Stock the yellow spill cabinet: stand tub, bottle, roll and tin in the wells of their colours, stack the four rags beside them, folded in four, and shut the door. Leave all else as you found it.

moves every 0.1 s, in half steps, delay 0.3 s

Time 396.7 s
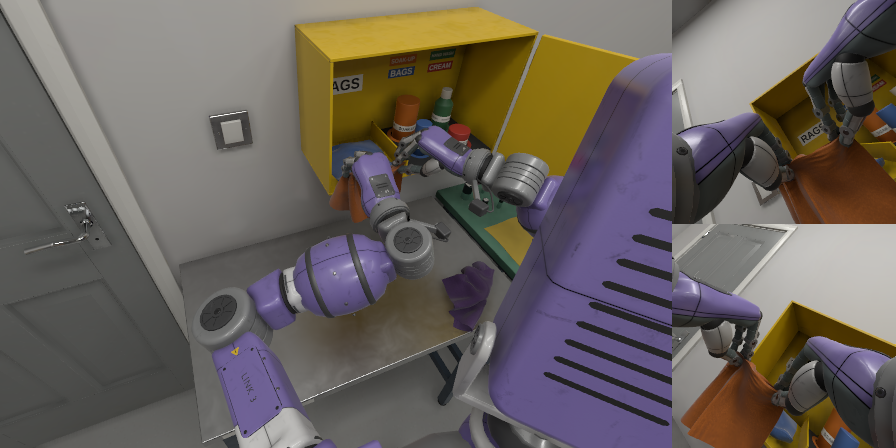C544 R534602400444567548447426542002t517534624i521550626m508551625r488547622e635630353 L513602392468550580518586453000t515464624i522451625m507448627r487453622e463623319

R514464514508498504500 L514464514
hold
hold
R500500500
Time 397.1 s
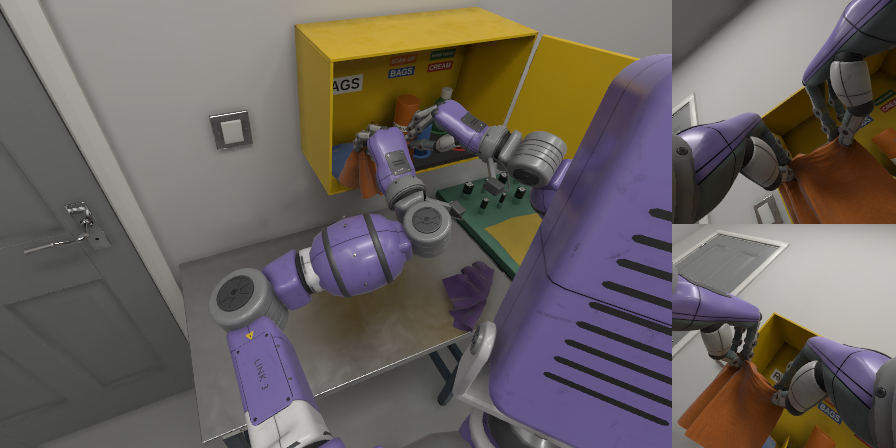C544 R539590405441561553450421536001t517534624i521550626m509551626r488547622e636626353 L518590396465541584516591462000t515464624i522451625m507448627r487453622e469617323

hold
hold
hold
hold
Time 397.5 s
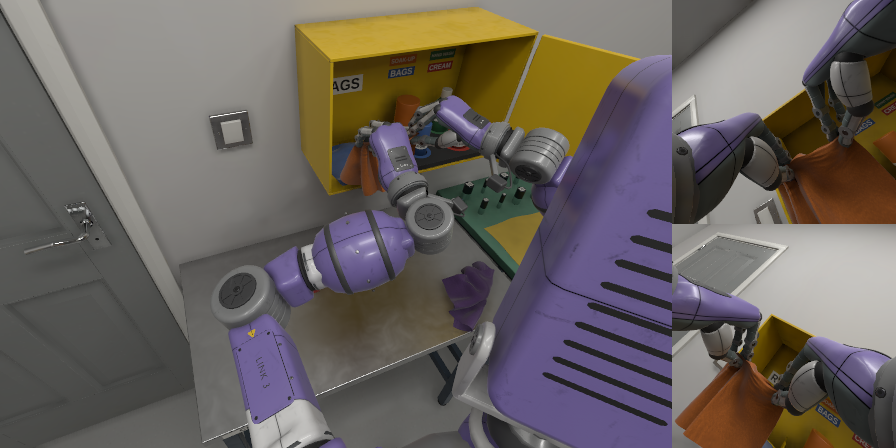C544 R539590405441561553450421535001t517534624i521550626m509551626r488547622e637625353 L519590397465541584515591462000t515464624i522451625m507448627r487453622e470616324

hold
hold
hold
hold
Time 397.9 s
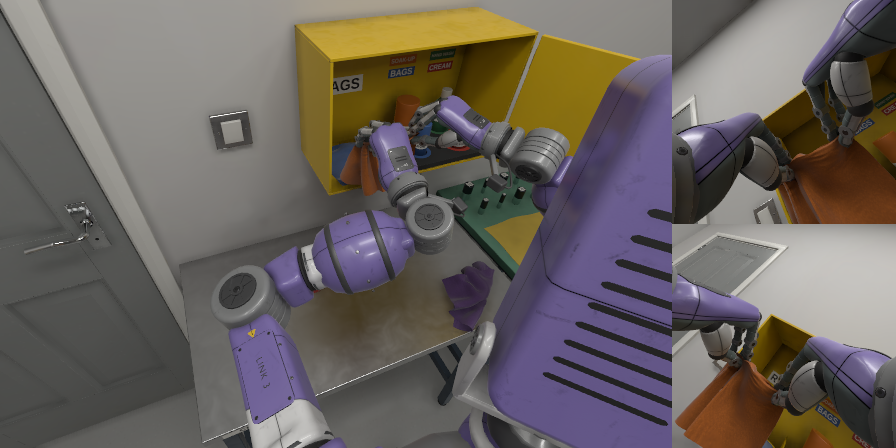C544 R539590405441561553451421535001t517534624i521550626m509551626r488547622e637626353 L519590397465541584515591462000t515464624i522451625m507448627r487453622e470616324

hold
R491500526504500502500 L489500527504498502500
R480500552507500503500 L478502553508500504500
R472502569509500503500 L473504571509500503500e496502498
R474502568509500503500 L472504569509500503500e500498500
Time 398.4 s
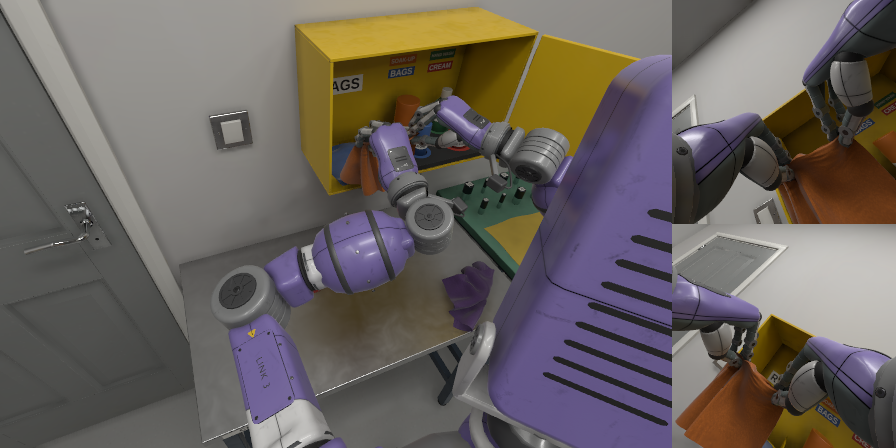C544 R539590406441560553451421535001t517534624i521550626m509551626r488547622e636626354 L519590397465541584515591462000t515464624i522451625m507448627r487453622e470616324

R475502567508500504500 L475500567509500503500e504498502
R477500566508500504500 L476500564508500504500e507500503
R476502564507502503500 L476502564507500503500e511498505
R476502562507502503500 L475502563506502501500e514496507
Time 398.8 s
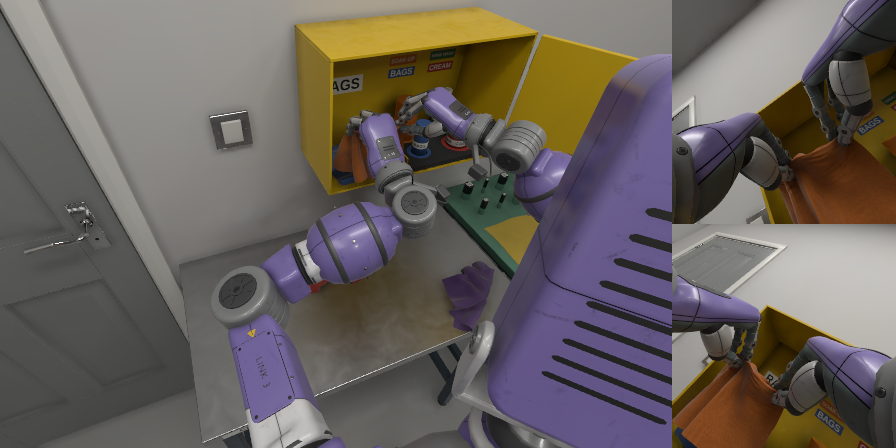C544 R534590419439556557452418531001t517534624i521550626m509551626r488547622e627627358 L513590411464535586513594468000t515464624i522451625m507448627r487453622e471617324

R475504560 L475502560504502502500e514496507
R477500559504500502500 L476500557e517494508
R477502559 L475502560503500501500e524492510
R477502559503500501500 L475502560e527490511
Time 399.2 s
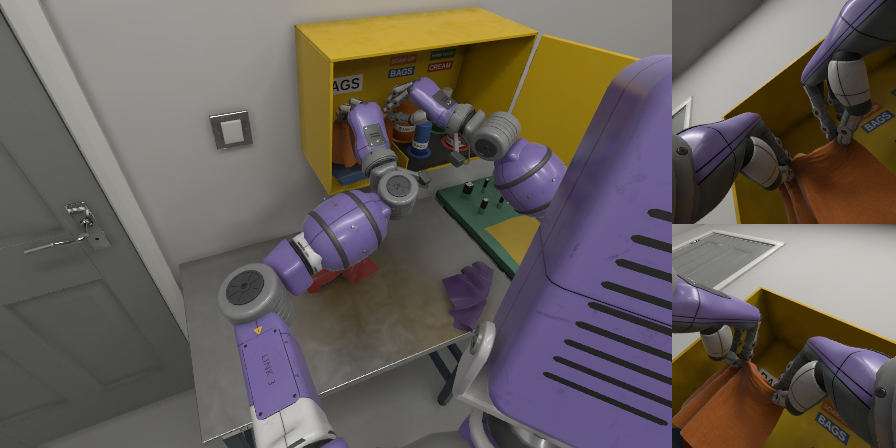C544 R529590432439552559454415527001t517534624i521550626m509551626r488547622e619626362 L508590424463531588512595471000t515464624i522451625m507448627r487453622e473616325

R477504559 L476502557503500501500e529490512
R477502559503500501500 L476502557e534486511
R476504554 L478504553e537480511
R480506549 L480506549e538476510
